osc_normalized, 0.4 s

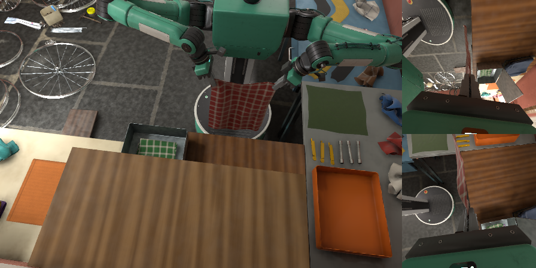R 448 -121 373, 13 41 -90, 99 -1 14, 2. L 447 125 389, 2 -49 -87, 97 -21 14, 2. Base. Camera 1161 -70 1277, -46 -7 -88, -13 99 -1

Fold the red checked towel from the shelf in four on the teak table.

[-0.022, 0.001, -0.149, -0.002, 0.034, 0.000, 0.98, -0.027, -0.002, -0.151, 0.001, 0.034, -0.001, 1.00, 0.000, 0.000, 0.000]
